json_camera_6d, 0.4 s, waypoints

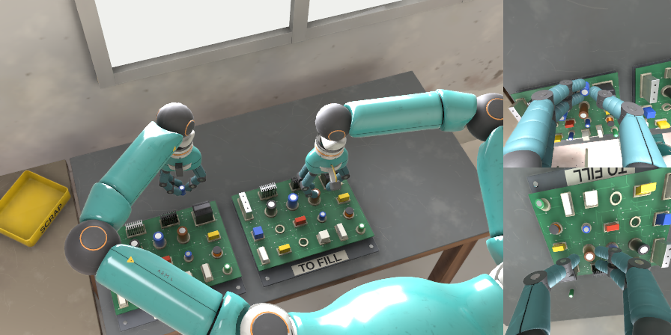R 157 45 1402, -1 57 82, -98 17 -13, 22, tips 0 -20 146, 12 19 146, -12 19 146. L -154 42 1404, -2 56 83, 100 -3 5, 5, tips 0 11 145, 12 -10 146, -12 -11 147. Base. Camera 1289, 1 -56 -83
{"right": {"position": [0.157, 0.045, 1.402], "rotation": [0.217, 0.807, -0.550, -0.976, 0.173, -0.131], "gripper": 0.022, "thumb": [0.000, -0.020, 0.146], "index": [0.012, 0.019, 0.146], "middle": [-0.012, 0.019, 0.146]}, "left": {"position": [-0.154, 0.042, 1.404], "rotation": [-0.048, -0.826, 0.562, 0.999, -0.026, 0.047], "gripper": 0.005, "thumb": [0.000, 0.011, 0.145], "index": [0.012, -0.010, 0.146], "middle": [-0.012, -0.011, 0.147]}, "base": [0.000, 0.000, 0.000]}

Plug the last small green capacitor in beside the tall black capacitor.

{"right": {"position": [0.165, -0.003, 1.437], "rotation": [0.173, 0.818, -0.549, -0.985, 0.141, -0.101], "gripper": 0.022, "thumb": [0.000, -0.021, 0.146], "index": [0.012, 0.019, 0.146], "middle": [-0.012, 0.019, 0.147]}, "left": {"position": [-0.065, 0.065, 1.380], "rotation": [0.084, -0.820, 0.567, 0.996, 0.084, -0.026], "gripper": 0.003, "thumb": [0.000, 0.010, 0.145], "index": [0.012, -0.011, 0.146], "middle": [-0.012, -0.009, 0.146]}, "base": [0.000, 0.000, 0.000]}
